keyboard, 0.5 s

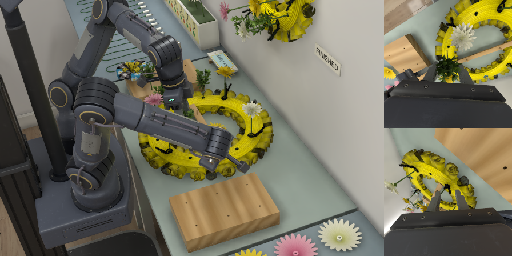R -34 1033 1207, -3 74 67, -57 54 -62, 37. L -116 941 1271, 13 99 -2, 17 -1 99, 49. Base. Camera 1136, -6 61 79, 99 10 0

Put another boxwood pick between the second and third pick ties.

L> f3 w5 x5
